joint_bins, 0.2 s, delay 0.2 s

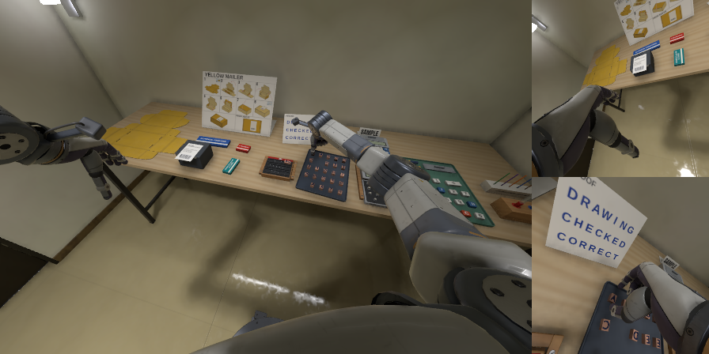R joints 65 37 -60 52 -146 68 -121, 735 -431 39, 0 0 -100, 74 -67 0, 20, tips 15 23 124, 15 72 125, 6 44 74, -10 40 66, -22 39 60. L joints 65 57 -42 121 61 -97 49, 518 260 257, 0 0 -100, -100 0 0, 96, tips 15 12 123, 21 -106 124, 4 -106 125, -13 -107 122, -28 -104 102. Torso joints 641. Base. Camera 127 -21 573, 66 -18 -73, -26 -96 0

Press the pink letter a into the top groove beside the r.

126 126 127 124 127 124 129 40 128 130 128 128 124 128 128 128 128 128 128 128 128 128 128 128 128 128 128 128 128 128 255 128 128 128 128 128 128 128 128 128 128 128 128 128 128 128 128 128 128 128
